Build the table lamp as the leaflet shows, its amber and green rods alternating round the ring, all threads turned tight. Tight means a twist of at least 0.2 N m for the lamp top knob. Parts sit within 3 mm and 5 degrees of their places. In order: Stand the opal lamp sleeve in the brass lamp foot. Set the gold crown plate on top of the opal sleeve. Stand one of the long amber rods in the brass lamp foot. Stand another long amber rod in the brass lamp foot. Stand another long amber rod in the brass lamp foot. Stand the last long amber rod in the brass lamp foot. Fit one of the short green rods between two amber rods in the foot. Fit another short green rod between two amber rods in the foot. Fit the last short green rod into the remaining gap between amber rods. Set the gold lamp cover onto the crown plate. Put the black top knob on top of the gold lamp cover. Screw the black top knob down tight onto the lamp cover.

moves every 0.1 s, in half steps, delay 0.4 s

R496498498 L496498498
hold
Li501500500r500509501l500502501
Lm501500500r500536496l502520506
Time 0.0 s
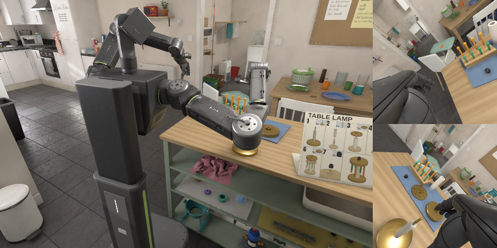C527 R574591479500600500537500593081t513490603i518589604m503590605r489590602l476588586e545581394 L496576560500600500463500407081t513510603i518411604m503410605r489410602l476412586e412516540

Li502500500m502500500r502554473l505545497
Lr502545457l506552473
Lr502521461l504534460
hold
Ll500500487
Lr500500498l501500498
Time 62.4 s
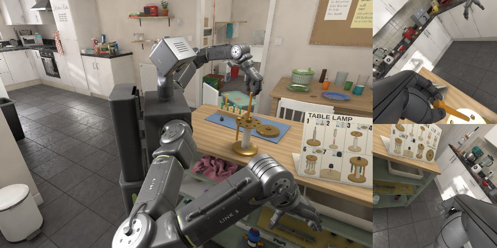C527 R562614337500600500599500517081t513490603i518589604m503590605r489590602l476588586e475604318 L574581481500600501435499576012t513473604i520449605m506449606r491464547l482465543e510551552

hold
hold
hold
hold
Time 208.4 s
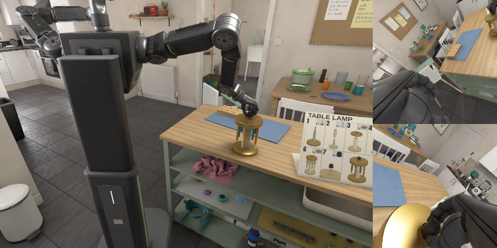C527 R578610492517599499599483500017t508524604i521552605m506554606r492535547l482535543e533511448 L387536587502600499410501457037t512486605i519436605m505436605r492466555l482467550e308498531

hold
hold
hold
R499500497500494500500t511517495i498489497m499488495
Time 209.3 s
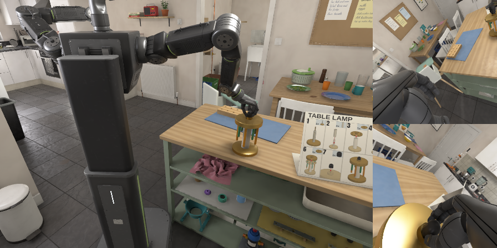C527 R578610491516599499599484498018t511524604i521554606m505554606r491536547l482535543e533511448 L387536587502600499410501457037t512486605i519436605m505436605r492466555l482467550e308498531

R494462499t500498500i499502500m500503500
R487446498t501492500i500508500m500508500r500499503l500500501
R471432499t502485500i500514500m500513500l500498505
R453424500t502488500m500512499r500498506l500499503
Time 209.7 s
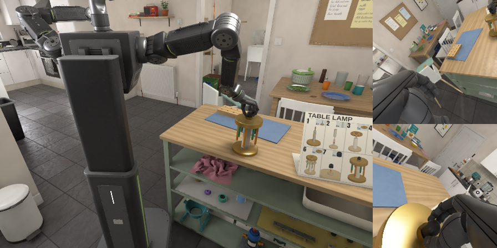C527 R578609491517599501598483505023t511521604i521556606m505556606r491536547l482535543e532510446 L387536587502600499410501457037t512486605i519436605m505436605r492466555l482467550e308498531

R445424500t501493500
R445430500m500503500r500500503l501499502
R455446501r500500502l501499503
R467462500
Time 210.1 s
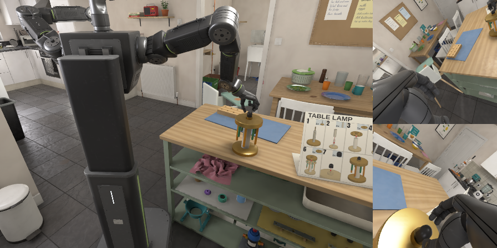C527 R575600492517599501598483506042t512512604i520566606m505566606r491535549l482534546e527502443 L387536587502600499410501457037t512486605i519436605m505436605r492466555l482467550e308498531

Rr500500502
R492490498t500501500l500500501
hold
hold
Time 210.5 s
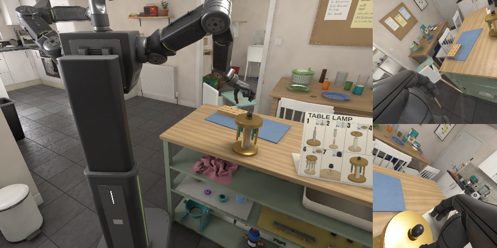C527 R567589492517599501598483506051t512507604i520570606m505571605r491534554l482533549e521495440 L387536587502600499410501457037t512486605i519436605m505436605r492466555l482467550e308498531

hold
hold
hold
hold
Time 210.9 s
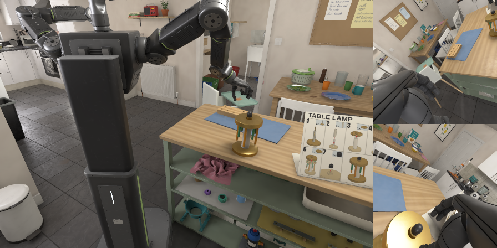C527 R565588492517599501598483507050t512508604i520570606m505571605r491534555l482533550e520494439 L387536587502600499410501457037t512486605i519436605m505436605r492466555l482467550e308498531

hold
hold
hold
hold
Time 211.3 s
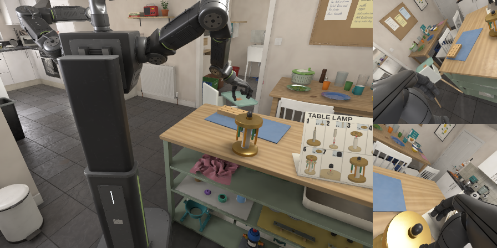C527 R565588492517599501598483506050t512508604i520570606m505571605r491534555l482533550e520494439 L387536587502600499410501457037t512486605i519436605m505436605r492466555l482467550e308498531

hold
hold
hold
hold
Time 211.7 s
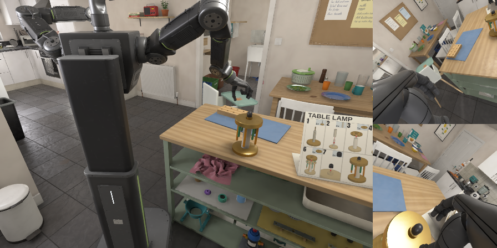C527 R565588492517599501598483506050t512508604i520570606m505571605r491534555l482533550e520494439 L387536587502600499410501457037t512486605i519436605m505436605r492466555l482467550e308498531

done
